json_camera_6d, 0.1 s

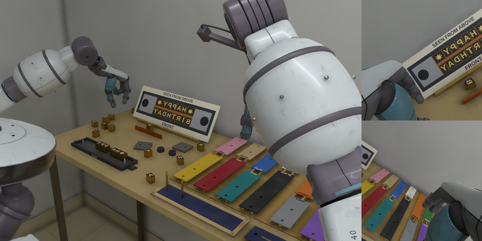R 174 0 725, -1 92 38, 64 -29 71, 119, tips 21 -14 152, 30 130 154, 6 130 155. L -249 -76 1386, 1 91 40, -66 31 -69, 18, tips 21 -31 153, 23 -85 154, 9 -54 93. Base. Camera 562, 1 -92 -38
{"right": {"position": [0.174, 0.000, 0.725], "rotation": [-0.765, -0.250, 0.593, 0.643, -0.286, 0.710], "gripper": 0.119, "thumb": [0.021, -0.014, 0.152], "index": [0.030, 0.130, 0.154], "middle": [0.006, 0.130, 0.155]}, "left": {"position": [-0.249, -0.076, 1.386], "rotation": [0.754, 0.259, -0.603, -0.656, 0.310, -0.688], "gripper": 0.018, "thumb": [0.021, -0.031, 0.153], "index": [0.023, -0.085, 0.154], "middle": [0.009, -0.054, 0.093]}, "base": [0.000, 0.000, 0.000]}

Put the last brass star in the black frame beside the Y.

{"right": {"position": [0.174, 0.001, 0.725], "rotation": [-0.766, -0.251, 0.593, 0.643, -0.286, 0.710], "gripper": 0.119, "thumb": [0.021, -0.014, 0.152], "index": [0.030, 0.130, 0.154], "middle": [0.006, 0.130, 0.155]}, "left": {"position": [-0.242, -0.099, 1.437], "rotation": [0.732, 0.272, -0.625, -0.682, 0.312, -0.662], "gripper": 0.017, "thumb": [0.021, -0.031, 0.153], "index": [0.023, -0.084, 0.154], "middle": [0.009, -0.054, 0.093]}, "base": [0.000, 0.000, 0.000]}
